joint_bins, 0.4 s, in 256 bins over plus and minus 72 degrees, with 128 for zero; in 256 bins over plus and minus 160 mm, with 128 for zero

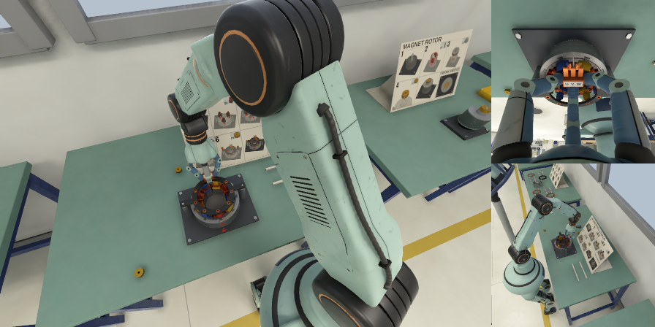R joints -22 32 101 6 59 138, 395 193 119, -30 0 -95, -47 -87 15, 19, tips 0 -24 145, 21 12 145, -4 2 145. Torso joints 317. Base. Camera 36 187 698, 53 -18 -83, -32 -95 0

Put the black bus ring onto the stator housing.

128 129 128 128 127 128 7 128 128 128 128 128 128 128 128 128 128 128 128 128
